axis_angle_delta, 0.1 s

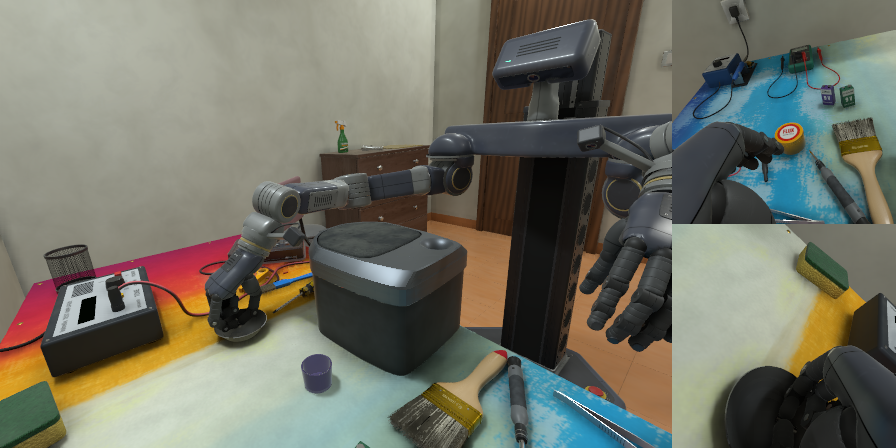R 755 -204 4, 0 0 -100, 100 0 0, 0, tips 18 39 106, 19 55 107, 6 44 69, -10 40 61, -21 39 55. L 492 233 126, 24 -31 -92, -94 -32 -13, 96, tips 15 12 123, 21 -106 124, 4 -106 125, -13 -107 122, -28 -104 102. Camera 914 298 332, -59 -75 -29, -77 63 -6

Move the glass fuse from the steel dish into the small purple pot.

right position: 0.0 0.0 1.4; rotation: -0.01 -0.67 0.74 0.1; thumb: 0.0 0.2 -0.1; index: 0.0 -0.3 -0.2; middle: 0.0 0.0 -0.2; ring: 0.0 0.1 -0.2; little: 0.0 0.1 -0.2
left position: 0.0 0.0 0.0; rotation: 0.07 -0.98 0.20 0.1
